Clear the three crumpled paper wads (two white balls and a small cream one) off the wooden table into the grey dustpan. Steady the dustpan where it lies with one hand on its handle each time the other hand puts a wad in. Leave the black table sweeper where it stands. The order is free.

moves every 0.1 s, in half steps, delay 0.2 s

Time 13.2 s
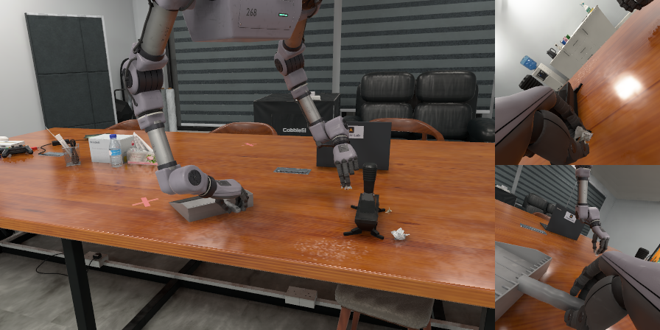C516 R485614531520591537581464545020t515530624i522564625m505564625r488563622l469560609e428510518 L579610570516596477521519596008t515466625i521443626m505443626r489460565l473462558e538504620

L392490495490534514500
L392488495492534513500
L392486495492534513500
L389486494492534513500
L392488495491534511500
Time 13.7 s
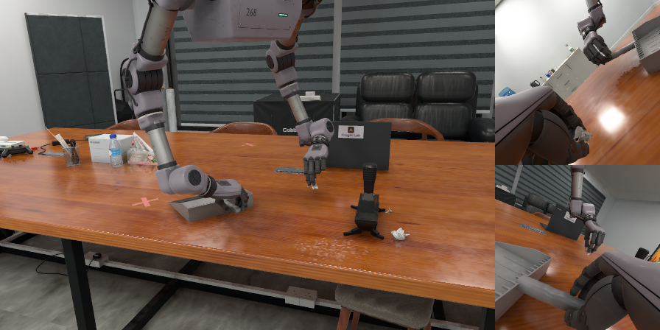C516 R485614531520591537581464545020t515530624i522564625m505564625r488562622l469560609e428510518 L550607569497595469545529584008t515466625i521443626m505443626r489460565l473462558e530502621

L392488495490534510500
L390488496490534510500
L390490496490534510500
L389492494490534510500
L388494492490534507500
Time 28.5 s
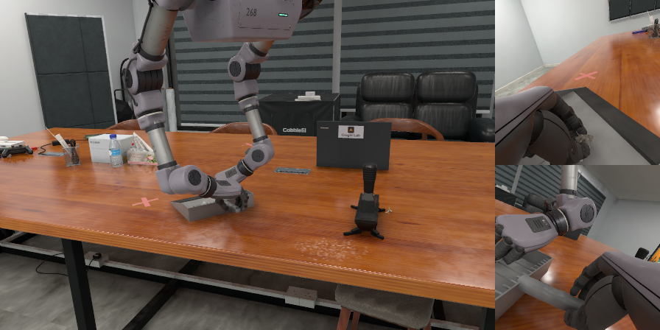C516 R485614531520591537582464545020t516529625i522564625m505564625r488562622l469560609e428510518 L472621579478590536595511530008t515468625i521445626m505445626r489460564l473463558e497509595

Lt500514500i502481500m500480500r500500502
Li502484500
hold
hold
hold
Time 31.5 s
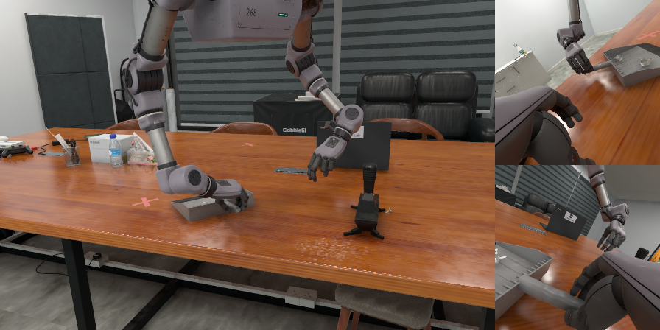C516 R485614531520591537582464545020t515530624i522565625m505564625r488562622l469560609e428510518 L560598558486599509571504570056t515489625i524418626m505418625r489460566l473463559e551505619

L607496487493478486500
L609498485493476483500
L606502485493474483500
L600510482491472484500
L589524477489470484500
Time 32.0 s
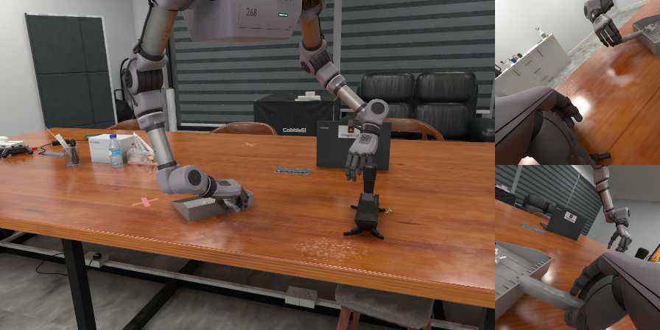C516 R485614531520591537582464545020t515530624i522565625m505564625r488562622l469560609e428510518 L590597554497600501556501583056t515489625i524418626m505418625r489460566l473463559e564504617

L573540472489470484500
L548554471492476488500
L525556476494484492500
L508538487
L499514496
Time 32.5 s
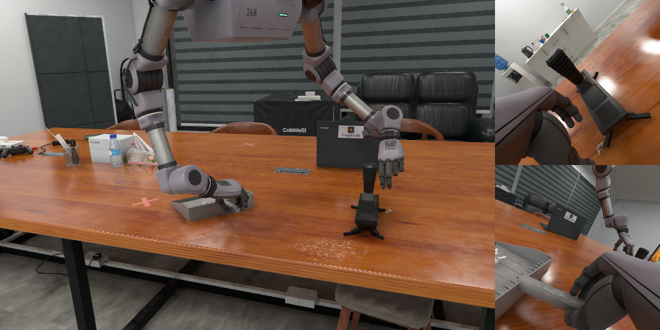C516 R485614531520591537582464545020t515530624i522565625m505564625r488562622l469560609e428510518 L612604547509599494534503594056t515489625i524418626m505418625r489460566l473463559e565513609

hold
hold
hold
L500504500t500499500m500501500
L499524496t500496500i500503500m500504500
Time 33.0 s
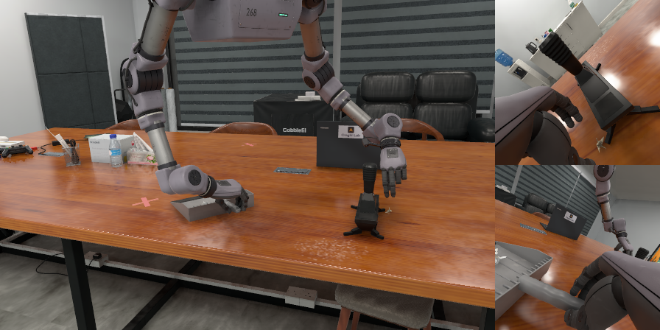C516 R485614531520591537582464545020t515530624i522565625m505564625r488562622l469560609e428510518 L613609545512599493531503595056t515489625i524418626m505418625r489460566l473463559e563517605

L500546490t500495500i500504500m500505500
L499558488t500495500i500505500m500505500
L500556490t500496500i500505500m500504500
L500548493t500495499m500503499r500500499
L499534496500500500500t500500499m500501500
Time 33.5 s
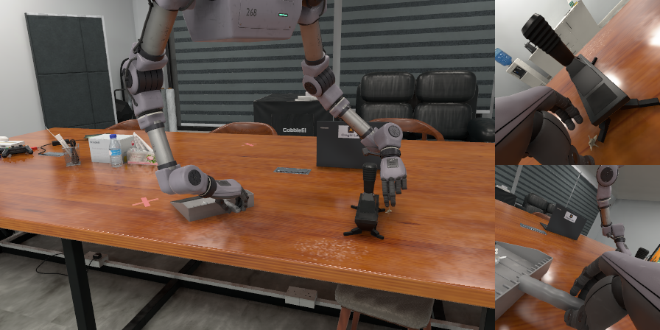C516 R485614531520591537582464545020t515530624i522565625m505564625r488562622l469560609e428510518 L613619544512599492531504595046t515484625i523422626m505423625r489460566l473463559e563523598

L499518498t500499500
Lt500501500
L500506500t500498501i500505500m500503500r500500501
Lt500495501i499508500m500507500
Lt500491501i499511500m500510500
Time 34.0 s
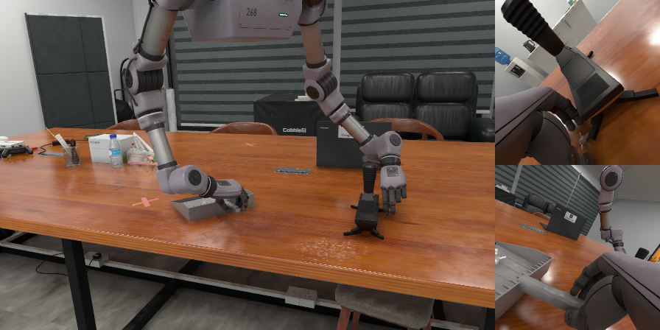C516 R485614531520591537582464545020t515530624i522565625m505564625r488562622l469560609e428510518 L613624543512599493531504595041t515481624i523425626m505425625r489460566l473463559e563526592

Lt499489500i499506500m500511500
Lt499489500i499506500m500505500
Lt499493500m500504500
Lt500492499
Lt501491498i500504499m500503499r500500499
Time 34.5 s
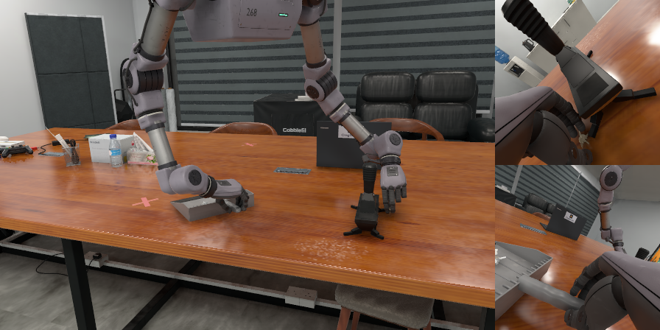C516 R485614531520591537581464545020t515530624i522565625m505564625r488562622l469560609e428510518 L613624544512599494530503595024t515476625i522436626m505437625r489460566l473463559e563526592

Lt501484496i499507498m500506498r500500497l500499498
Lt502478494i499510497m500509497l500500497
Lt503477492i499510496m500509496r500500497
Lt502486495m500507497r500500497l500500498
L501494504t502489496i500506498r500500497l500500498
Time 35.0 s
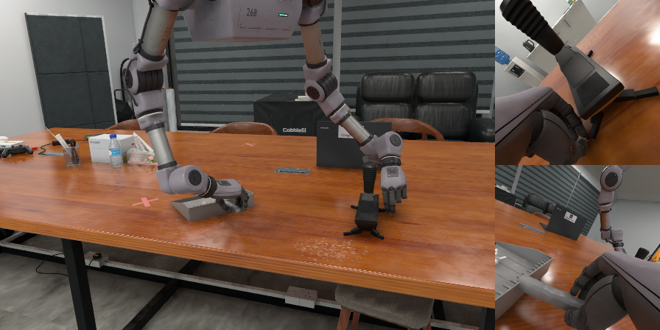C516 R485614531520591537582464545020t515530624i522565625m505564625r488562622l469560609e428510518 L613625542512599493531504595000t516459622i521446623m505445623r489460564l473462557e564526591

L501482504r500500497l500500498
L503466505500502500500t501488496i499507498m500505498r500500497l500500498
L505454504499504498500t501494498i500505499m500503499l500499498
L503448505497508499500t500499500i500503500m500501500r500499497l500499498
L499444503498512501500t501496499i500504499m500503500l500499498
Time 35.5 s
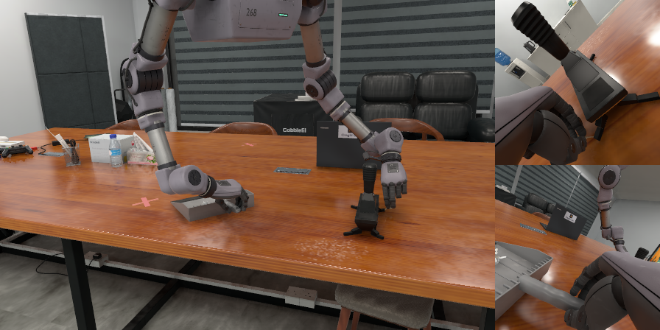C516 R485614531520591537582464545020t515530624i522565625m505564625r488562622l469560609e428510518 L613620543512599492531504595000t516459622i521445624m505446623r489460559l473462554e564525594

L498454501498510501500t500496499m500502500l500499498
L500478500t501493498i500505499m500503499r500499499
Lt501491497i500506498m500504498r500498499l500499499
L500500500t500496499i500503499m500502499l500499499
Li500503499
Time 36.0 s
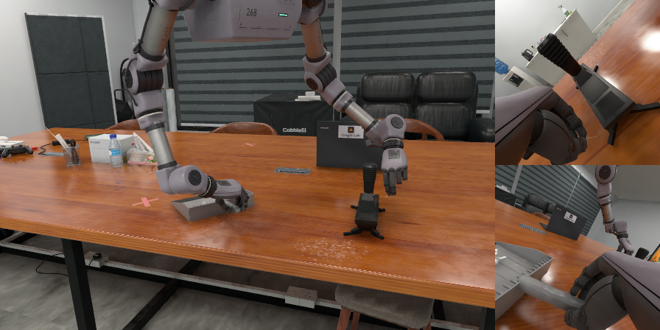C516 R485614531520591537582464545020t515530624i522565625m505564625r488562622l469560609e428510518 L613610544511599490538505593000t515460623i521447625m505447624r488459556l472461551e565519602

L497490502500508500500t500497499
L488472504498518501500t500498500m500501500
L474458508497526502500i500502500r500500501l500500501
L459454514496534505500t500498500
L439460518497538507500t500497499i500503499m500502499
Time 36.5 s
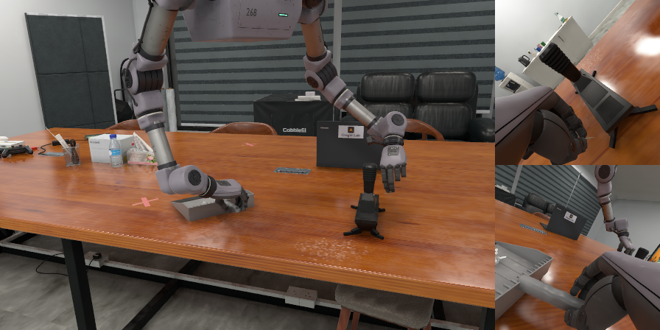C516 R485614531520591537582464545020t515530624i522565625m505564625r488562622l469560609e428510518 L612606544510599489545506589000t515460623i521447625m505447624r488457556l472460550e566517604

L424470521498538508500t501495498i500504499m500503499
L408482522498538511500t501494498m500504499
L399492523498538511500t501493498i500504499
L392498523498536511500t501492497i500505498m500504498r500500499
L392502523497532509500t501491497m500504498
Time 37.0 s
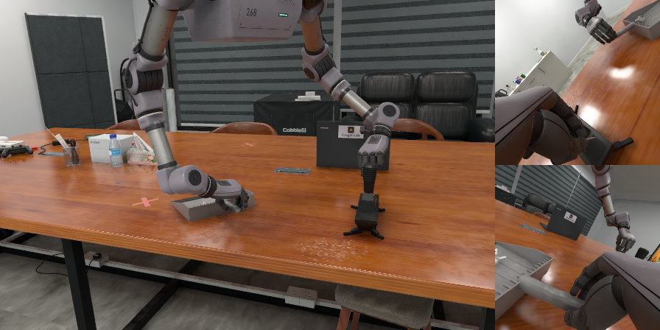C516 R485614531520591537582464545020t515530624i522565625m505564625r488562622l469560609e428510518 L593598549499599485571511569000t516460623i521448625m505447624r488457557l472460551e565510612

Rt501510497m500498499 L391504522494530509500l500500499
L391506522494530509500
L390506520494530509500
L390506520496528508500
L390508520495526506500
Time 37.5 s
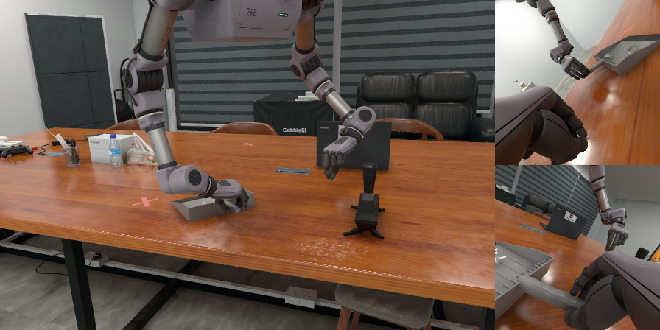C516 R485614531520591537582464545020t515530624i522565625m505564625r488562622l469560609e428510518 L564598555488598483587519546000t516460623i521448625m505448624r488457556l472460551e554508617

L388508521493526507500
L387506520492524506500
L390504520492524506500
L389506518492524506500
L390506517495524506500
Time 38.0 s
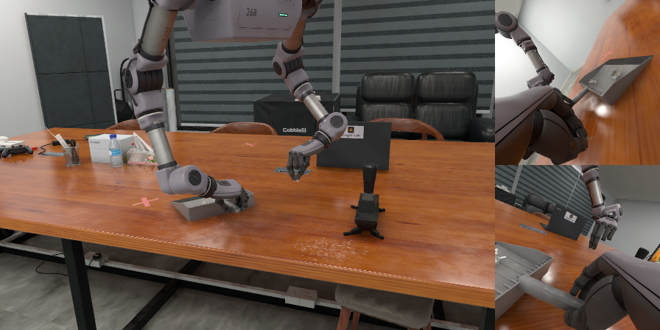C516 R485614531520591537581464545020t516529624i522564625m505564625r488562622l469560609e428510518 L535600561479596481594525523000t516460623i521448625m505448624r488457556l472460550e537507618

L390506517493524505500
L389506518492524506500
L388508517492524506500
L393512513493522505500
L391516512492524503500
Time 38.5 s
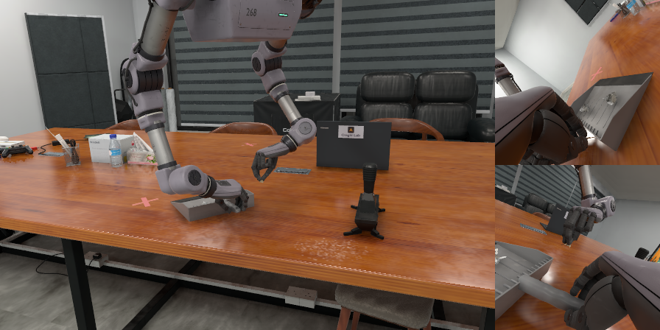C516 R485614531520591537582464545020t516529624i522565625m505564625r488562622l469560609e428510518 L505601566471594480595530501000t517459623i521447625m505448624r488457556l472460550e517505614

L393522511492524503500
L394530508491526501500
L399540504490528500500
L411548501489526498500
L436554498491520497500
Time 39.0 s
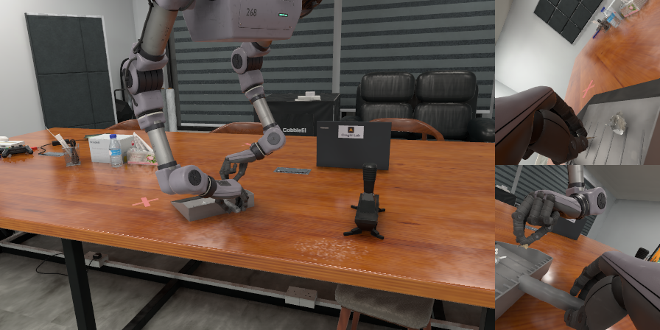C516 R485614531520591537581464545020t516529624i522564625m505564625r488562622l469560609e428510518 L477607569465591480592531477000t517459623i521447625m505448624r488457556l472460550e499503605

L461554500494514499500
L483546500497508499500
L496530501
L498512501
Lt499494498m500503499
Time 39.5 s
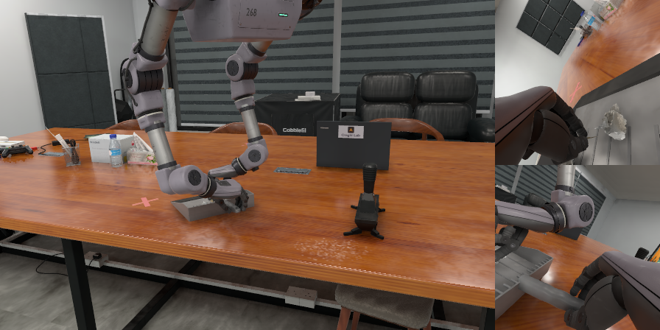C516 R485614531520591537582464545020t516529624i522565625m505564625r488562622l469560609e428510518 L464620569463590479589528463000t517459623i521447625m505448624r488457556l472460550e495509594

L500500500t499497499i500504499m500502499l500500501
Lt499498500i500503499m500501500r500500502
Lt499500500i500501500m500499500r500501502l500501502
Lt498505500i501495500m500493500r500501505l500501504
Lt498512500i501487500m500487500r500501505l500501505
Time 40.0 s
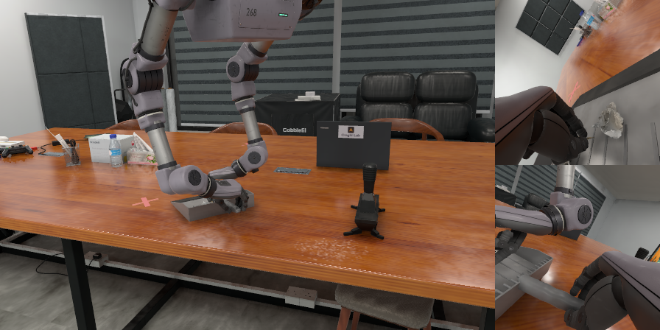C516 R485614531520591537582464545020t516529624i522565625m505564625r488562622l469560609e428510518 L464621569463591479589528463000t517460624i521448625m505448625r488457557l472460551e495510593

Lt499513501i501486500m500486501r500501506l500501505
Lr500501505l500501504
Lr500501504l500501503
Lm500499500
hold
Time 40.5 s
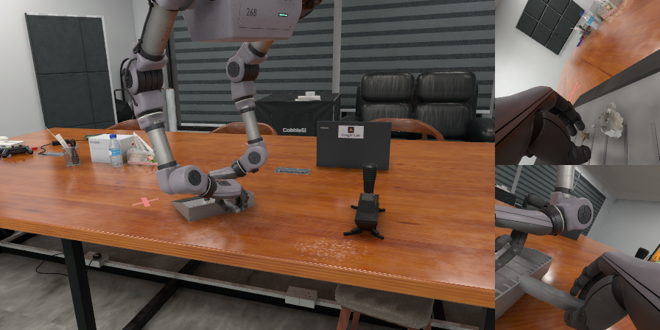C516 R485614531520591537581464545020t516529624i522565625m505564625r488562622l469560609e428510518 L464621569463591479589528463024t515473624i522434625m505433625r489459564l473462558e495510593

L500492500t500502500i500498500m500498500
L501474502t500505500i501494500m500495500
Rt500505499i500497499m500499500r500498499 L499458503t500507500i501493500m500493500
Rt500499500i500499500m500499500r500499500 L499448503m500495500
Ri500501500m500501500r500501500l500501500 L499446503
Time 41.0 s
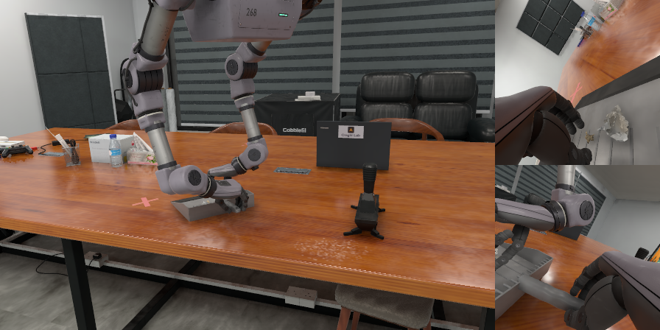C516 R485614531520591537581464545020t516529624i522565625m505564625r488562622l469560609e428510518 L464617569463591479589528463032t515476625i523429625m505429625r489460566l473462559e494508594

Ri500501500r500501500 L499450503
Rt500499500i500501500m500502500r500502500l500502500 L500466500
Ri500501500m500502500r500502500l500502500 L500484500
R500490500t500495500i500505500m500505500r500505500l499505500
R500474500t500491500i501508500m500508500r499511500l498509500
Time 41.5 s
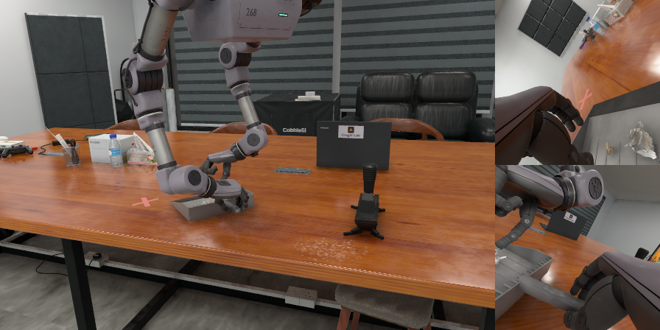C516 R485614531520591537581463545024t516527624i522566625m505566625r488564622l469562609e428510518 L464606570463591479589528463040t515480625i523426625m505426626r489460566l473462559e489498599

R500458500t500489500i501511500m500511500r499511500l498511500 L500500500500502500500
R500448500t500489500i501511500m500512500r499512500l497514500
R500446500t500491500i501509500m500509500r499510500l497513500
R500452500l498508500
R500466500i500502500l499504500
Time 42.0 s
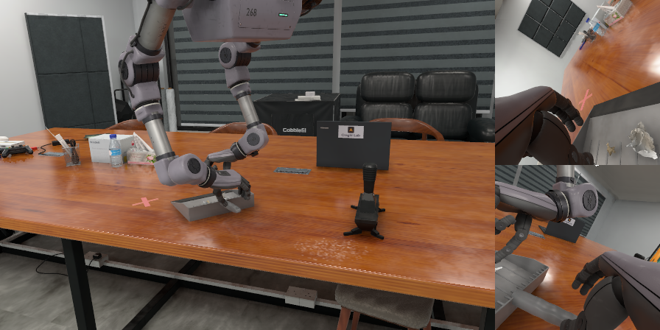C516 R485605531520591537582464545050t515515624i523579625m505579625r486578622l466577610e425505521 L464606570463591480588528462040t515480625i523426625m505426626r489460566l473462559e489498599

R500484500
hold
hold
hold
hold
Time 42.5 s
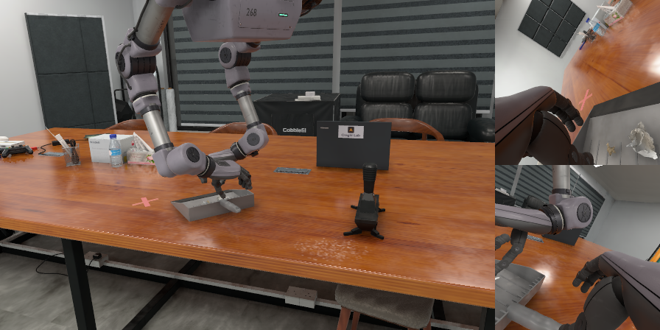C516 R485599531520591537582464545057t515511624i524583625m505582625r486583622l464583610e423500524 L464606570463591480588528462040t515480625i523426625m505426626r489460566l473462559e489498599

hold
hold
hold
hold
hold
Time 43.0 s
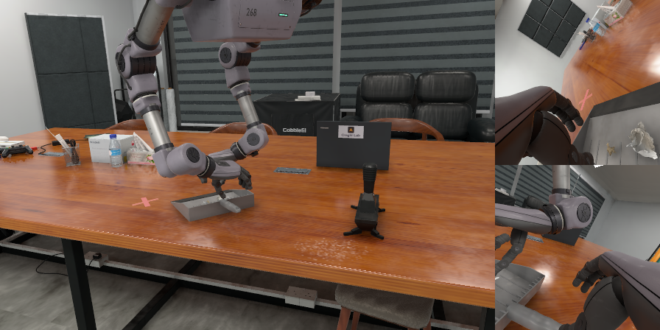C516 R485599531520591537581463545057t515511624i524583625m505582625r486583622l464583610e423500524 L464606570463591480588528462040t515480625i523426625m505426626r489460566l473462559e489498599

done
